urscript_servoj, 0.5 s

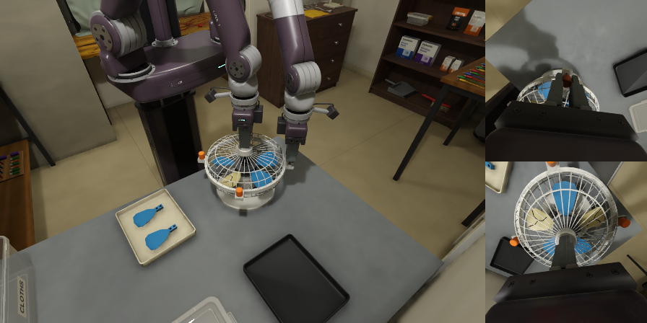R joints -19 33 15 113 0 20 -18, 391 -75 189, 0 0 -100, -61 79 0, 0. L joints -23 51 15 77 0 38 -119, 494 4 158, 0 1 -100, 61 -79 -1, 17. Torso joints 818. Base. Camera 783 -473 632, -52 52 -68, 71 70 -2
servoj([-0.3327, 0.5778, 0.2571, 1.9643, -0.0020, 0.3444, -0.3179]) # right
rq_move(255) # right
servoj([-0.4007, 0.8889, 0.2541, 1.3478, -0.0034, 0.6574, -2.0794]) # left
rq_move(209) # left
set_torso([0.818])
set_base([0.000, 0.000, 0.0000])

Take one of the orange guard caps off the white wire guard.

servoj([-0.3328, 0.6019, 0.2640, 1.9509, 0.0012, 0.3331, -0.3208]) # right
servoj([-0.2642, 1.0529, 0.2478, 1.2162, 0.0045, 0.6377, -2.1251]) # left
rq_move(255) # left
set_torso([0.817])
